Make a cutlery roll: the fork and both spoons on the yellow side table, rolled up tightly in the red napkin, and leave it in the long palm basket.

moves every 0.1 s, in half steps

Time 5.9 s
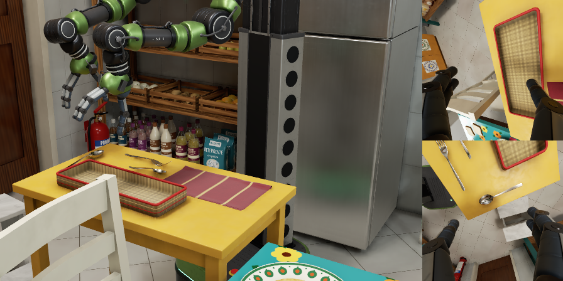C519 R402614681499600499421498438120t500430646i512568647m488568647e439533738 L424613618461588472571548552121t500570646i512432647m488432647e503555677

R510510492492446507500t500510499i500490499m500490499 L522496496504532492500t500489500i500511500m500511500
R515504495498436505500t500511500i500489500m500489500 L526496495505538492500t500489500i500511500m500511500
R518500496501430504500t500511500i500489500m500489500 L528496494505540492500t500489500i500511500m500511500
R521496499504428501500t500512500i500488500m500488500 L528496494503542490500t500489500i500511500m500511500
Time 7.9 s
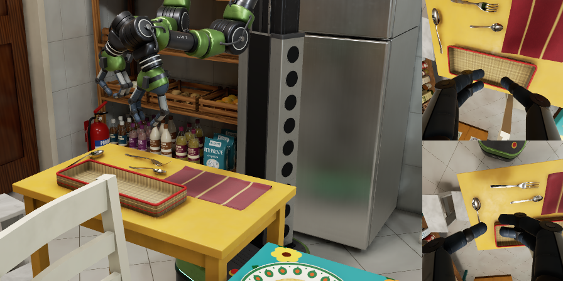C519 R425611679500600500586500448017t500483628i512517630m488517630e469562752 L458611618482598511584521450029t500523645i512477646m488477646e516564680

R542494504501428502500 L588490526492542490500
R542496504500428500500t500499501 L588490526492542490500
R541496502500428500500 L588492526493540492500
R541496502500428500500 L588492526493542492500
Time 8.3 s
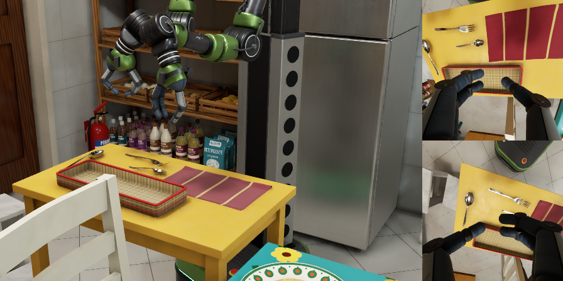C519 R431611679500600500598500482021t500480629i512518631m488518631e474567759 L470610622488599510572515433030t500524645i512477646m488477646e526571688

R539496503500428500500 L588492526493542492500
R539494503500426500500 L588490526491542493500
R541494502499426498500 L588490526492542495500
R541494502497428499500 L588492526490542495500
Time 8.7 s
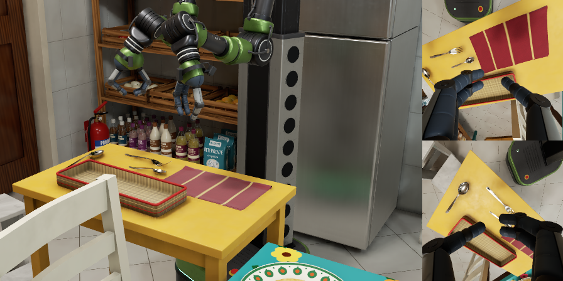C519 R438610679500600501596500528021t500480630i512518631m488518631e477571766 L487608626495600508553509415030t500524645i512477646m488477646e537576697

R541494502497428499500 L588492526490542495500
R540496505498428501500 L588492526490540495500
R539494503500430500500 L585490524490540495500
R535496502500438500500 L574492522492534496500
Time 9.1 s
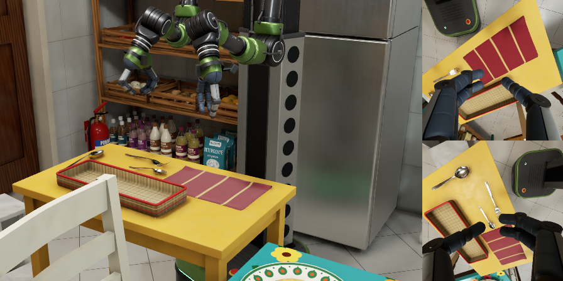C519 R445609679500600500577500563021t500480630i512518631m488518631e479573772 L501607629498600503532503405030t500524645i512477646m488477646e548579708

R526496501500452500500 L557494518493528498500
R516498503498470501500 L536496512
R507498502 L517498507497508499500
L506498504
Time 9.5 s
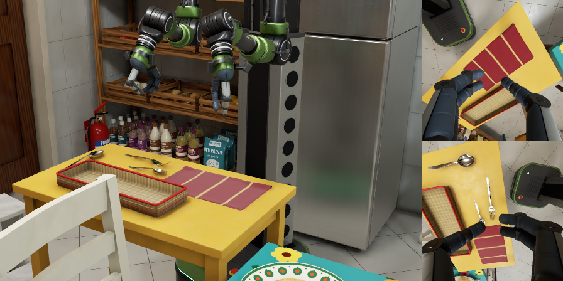C519 R448609679499600500562500578021t500480630i512518631m488518631e480574775 L508607631499600500520500402030t500524645i512477646m488477646e553579715

hold
hold
hold
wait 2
R502498506 L502498506
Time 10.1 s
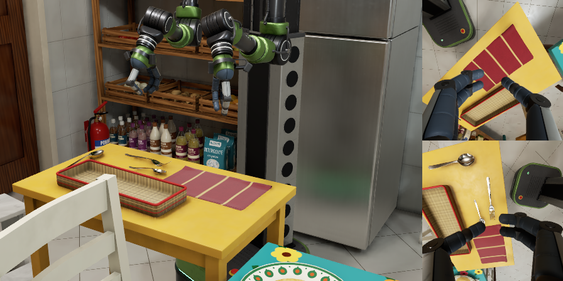C519 R448609679499600500562501579021t500480630i512518631m488518631e480574775 L509607631500600500520500402030t500524645i512477646m488477646e553579715

R503498508
hold
hold
hold
hold
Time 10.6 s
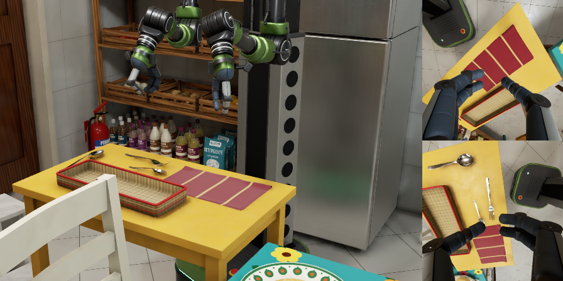C519 R449609680499600500562501579021t500480630i512518631m488518631e480574775 L509607632500600500520500402030t500524645i512477646m488477646e553579715

R501502502 L501500502
R501510502e499510496 L501508502e499512498
R501526502e499526496 L501524502e499528498
R501542502e499544496 L499542504e500544500
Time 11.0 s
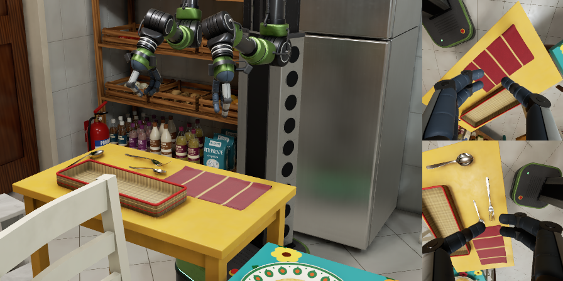C519 R449611680499600500562501579021t500480630i512518631m488518631e480576775 L509608632500600500520500402030t500524645i512477646m488477646e553580715

R499558503e499552498 L499558503e501554502
R499564503e500556500 L499564503e501556502
R499562503e500556500 L501562502e501556502
R501556504e499556498 L501556504e500556500
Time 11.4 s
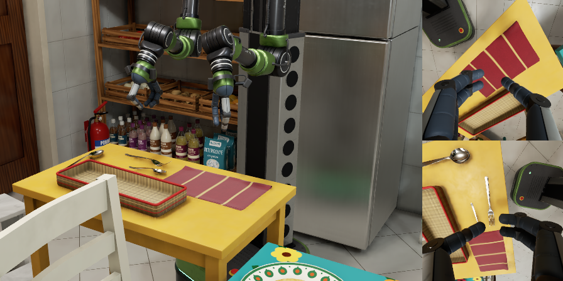C519 R448622680499600500562500579021t500480630i512518631m488518631e480585775 L509619632500600500520500402030t500524645i512477646m488477646e554589715

R501556504e499556498 L501556504e500556500
R501554504e499556498 L501554504e500556500
R501554502e499554498 L501552502e499556498
R501552502e499554496 L501552502e499554498
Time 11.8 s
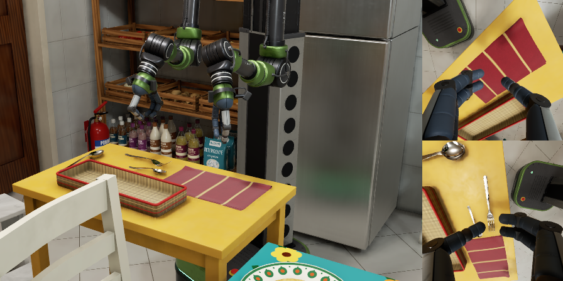C519 R449630680499600500562501579021t500480630i512518631m488518631e480594776 L509627632500600500520500402030t500524645i512477646m488477646e554598716

R501552502e499554496 L501552502e499554498
R501552502e499554498 L501552502e499554498
R501548502e499554496 L501548502e499554498
R501538502e498552494 L501538502e496554495
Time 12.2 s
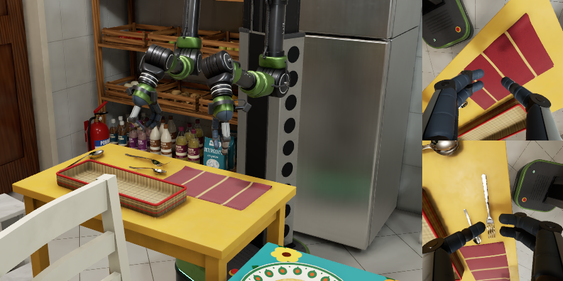C519 R449640680499600500562501579021t500480630i512518631m488518631e480602775 L509637632500600500520500402030t500524645i512477646m488477646e554607715

R501522502
hold
hold
hold
L499514503
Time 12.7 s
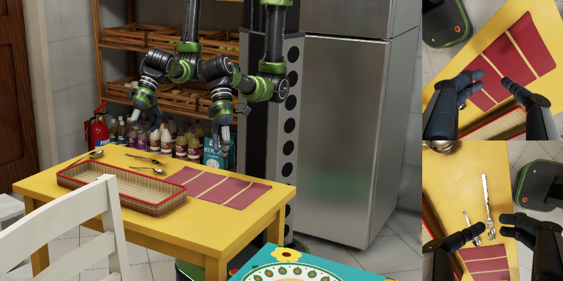C519 R449641679499600500562501579021t500480630i512518631m488518631e480607775 L509639632500600500520500402030t500524645i512477646m488477646e553612715

L496530501
L494554500
L491570499500498500500
L489580500
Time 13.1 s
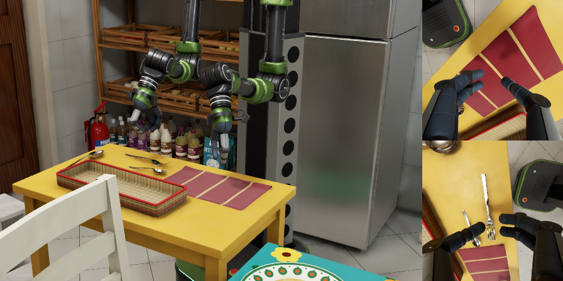C519 R449641680499600500562501579021t500480630i512518631m488518631e480607775 L508646631500600500520500402030t500524645i512477646m488477646e554611716

L489578500498498501500
L494568500
L496554501
L499538503
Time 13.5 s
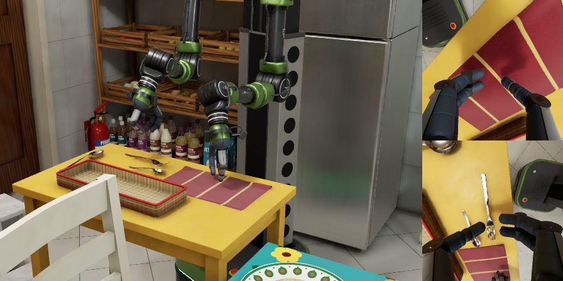C519 R449642680499600500562501579021t500480630i512518631m488518631e480607775 L506658631500600500521500402030t500524645i512477646m488477646e555611717

L501526502
L501514502
hold
hold
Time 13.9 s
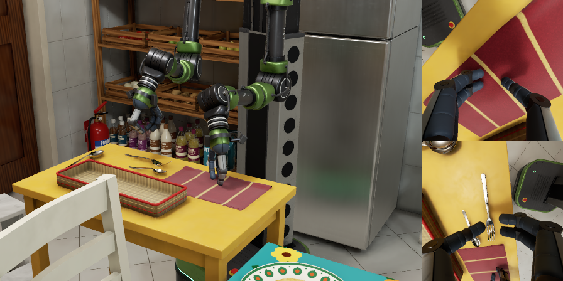C519 R449641680499600500562501579021t500480630i512518631m488518631e480607775 L506660631500600499521499402030t500524645i512477646m488477646e555611717

Li500500501m500500501
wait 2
L505506507
L507506512
L514506521t500501501
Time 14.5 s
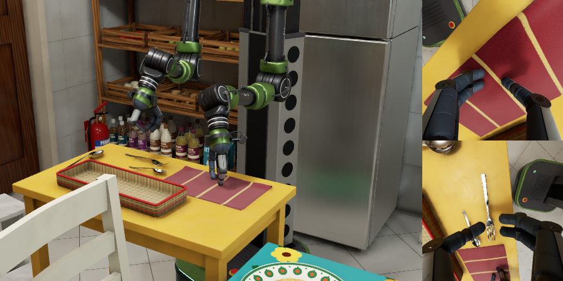C519 R448642680499600500562501579021t500480630i512518631m488518631e480607775 L506660631500600499521499402029t500524645i512478646m488478646e555611717

L520506531t500501500
L526506537i500498501
L528506543502498499500m500498501
L528506543i500497501
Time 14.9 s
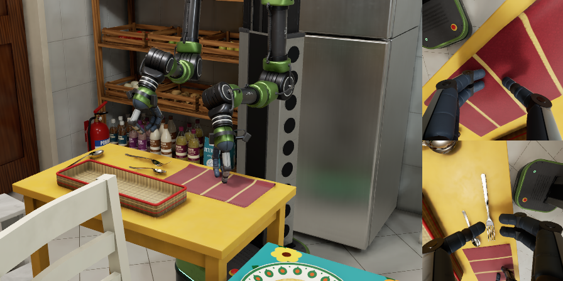C519 R449641680499600500562501579021t500480630i512518631m488518631e480607775 L510660637500600499521499402029t500525645i512479646m488479646e558611722

L528506543m500497501
L528506543t500499500i500496501
L528506543
L525502540m500496501
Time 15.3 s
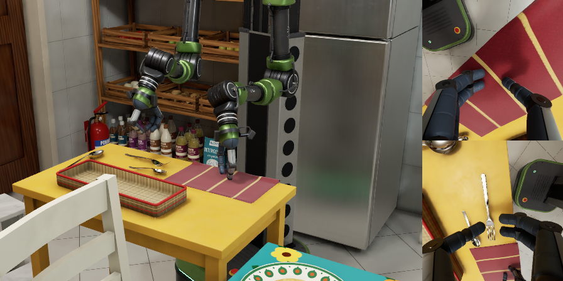C519 R449642680499600500562501579021t500480630i512518631m488518631e480607775 L514660643499600500522500402030t500525645i512478646m488478646e563610727

L523494534i500496502
L515478524t500499501m500496501
L509458514
L503432508i500500499m500501500
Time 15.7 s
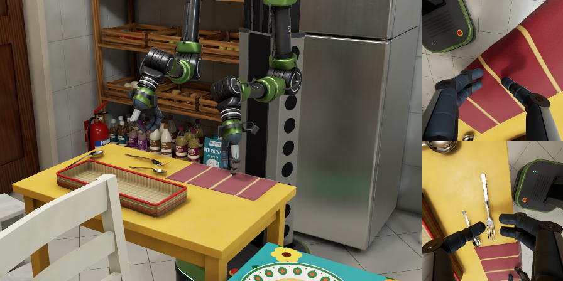C519 R449642680499600500562501579021t500480630i512518631m488518631e480607775 L516657646500600500522500402032t500524646i512475648m488475647e566609731

L498414505t500500499i500502499
L491402503t500500499i500502499m500502499
L480402503500502500500
L453414500
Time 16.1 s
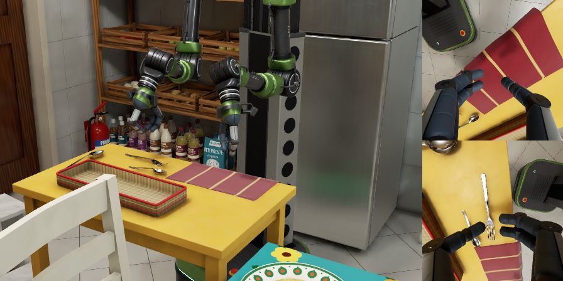C519 R449641680499600500562501579021t500480630i512518631m488518631e480607775 L514641646500600500521500402030t500524645i512476647m488477647e564610729

L425432499500504500500
L396456499500506500500
L381476500500508500500
L388490502500508500500
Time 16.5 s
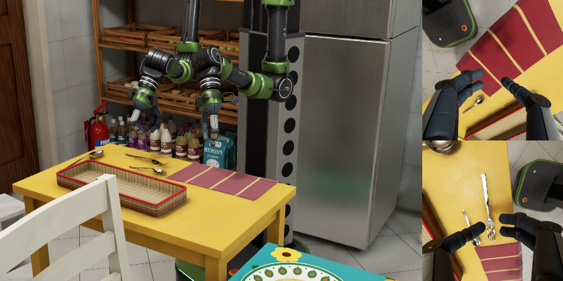C519 R449642679499600500562501579021t500480630i512518631m488518631e480607775 L498635646500600499518499402030t500524645i512477647m488477646e556611718

L410496503
L444498503
hold
hold
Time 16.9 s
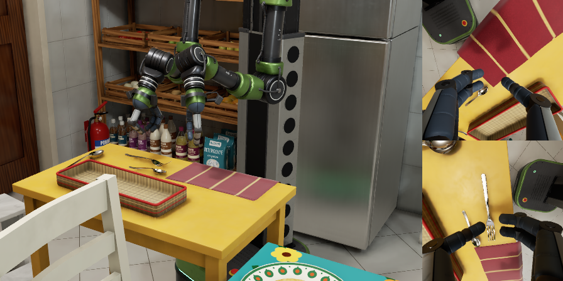C519 R448642680499600500562501579021t500480630i512518631m488518631e480607775 L489634646500600499516499401030t500524645i512477647m488477646e550611712

hold
hold
hold
hold
L500500500
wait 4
Lt500508503i500493502m500493503
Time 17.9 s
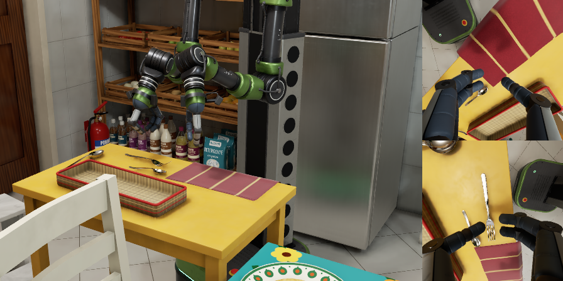C519 R449642680499600500562501579021t500480630i512518631m488518631e480607775 L489635646500600500516500401030t500524645i512476647m488477646e549611712

Lt500523505i500477504m500477504
Lt500540502i500460502m500460502
Lt500540498i500459498m500459498
Li500471495
